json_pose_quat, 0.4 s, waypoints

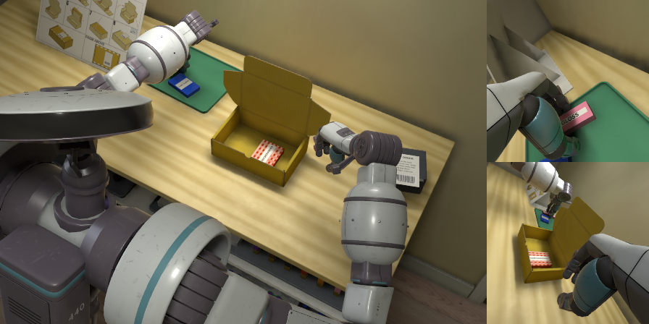R 666 -226 1009, 11 14 -98, 61 77 18, 29, tips 22 33 153, 30 83 155, 6 83 154. L 912 437 847, 0 -1 -100, -14 -99 1, 51, tips 21 -22 153, 30 -94 155, 6 -93 154. Base. Camera -307 -491 2206, 55 29 -78, 50 -87 3
{"right": {"position": [0.666, -0.226, 1.009], "rotation": [0.028, 0.326, 0.941, 0.084], "gripper": 0.029, "thumb": [0.022, 0.033, 0.153], "index": [0.030, 0.083, 0.155], "middle": [0.006, 0.083, 0.154]}, "left": {"position": [0.912, 0.437, 0.847], "rotation": [0.003, 0.997, -0.071, -0.002], "gripper": 0.051, "thumb": [0.021, -0.022, 0.153], "index": [0.030, -0.094, 0.155], "middle": [0.006, -0.093, 0.154]}, "base": [0.000, 0.000, 0.000]}

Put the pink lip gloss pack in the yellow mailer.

{"right": {"position": [0.667, -0.225, 1.008], "rotation": [0.028, 0.325, 0.942, 0.083], "index": [0.029, 0.082, 0.154]}, "left": {"position": [0.912, 0.438, 0.845], "rotation": [0.004, 0.997, -0.071, -0.002], "gripper": 0.042, "thumb": [0.021, -0.027, 0.153], "index": [0.030, -0.089, 0.155], "middle": [0.006, -0.089, 0.155]}}
